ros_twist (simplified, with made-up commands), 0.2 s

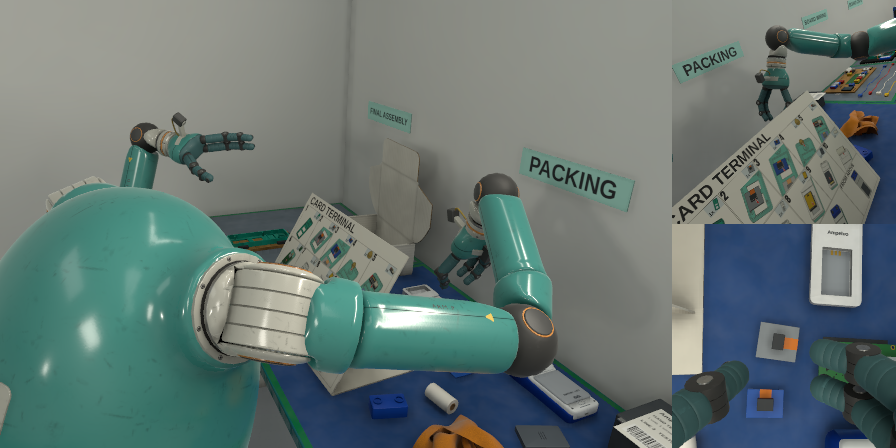R 592 -166 188, 23 36 -90, 95 -29 13, 35, tips 0 -29 144, 12 23 146, -12 23 146. L 369 290 382, 29 -95 -7, -91 -25 -34, 126, tips 0 75 145, 12 -74 147, -12 -74 147. Base. Camera -283 -637 659, 69 63 -35, 69 -72 4

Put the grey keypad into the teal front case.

right_twist: {linear: {x: 0.061, y: 0.043, z: -0.188}, angular: {x: -0.49, y: 0.42, z: -0.30}}
right_gripper: {position: 0.021}
right_thumb: {thumb_x: 0.000, thumb_y: 0.016, thumb_z: -0.001}
right_index: {index_x: 0.000, index_y: 0.010, index_z: 0.000}
right_middle: {middle_x: 0.000, middle_y: 0.010, middle_z: 0.000}
left_twist: {linear: {x: 0.000, y: 0.000, z: 0.000}, angular: {x: 0.00, y: 0.00, z: 0.00}}
left_gripper: {position: 0.126}
left_thumb: {thumb_x: 0.000, thumb_y: 0.000, thumb_z: 0.000}
left_index: {index_x: 0.000, index_y: 0.000, index_z: 0.000}
left_middle: {middle_x: 0.000, middle_y: 0.000, middle_z: 0.000}
cmd_vel: {linear: {x: 0.000, y: 0.000}, angular: {z: 0.00}}
